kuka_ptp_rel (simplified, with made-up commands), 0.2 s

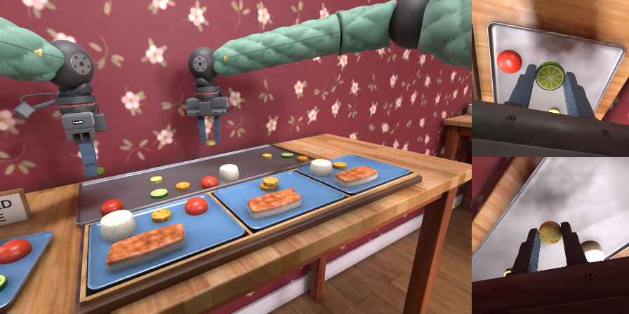R joints 114 34 -112 91 -71 81 -94, 852 -148 943, 0 0 -100, -57 -82 0, 29. L joints 121 37 -119 101 -68 77 -37, 789 161 943, 0 0 -100, 100 -5 0, 37. Torso joints 495. Camera 194 133 1115, 83 -46 -31, -50 -87 -5

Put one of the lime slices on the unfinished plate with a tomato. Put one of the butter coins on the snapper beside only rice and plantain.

R: PTP_REL {A1 1.30, A2 2.68, A3 -0.44, A4 4.06, A5 -0.25, A6 -0.11, A7 1.24}
R: GRIP(27.0)
L: PTP_REL {A1 0.72, A2 0.13, A3 0.36, A4 2.64, A5 0.00, A6 -0.22, A7 2.42}
L: GRIP(36.4)
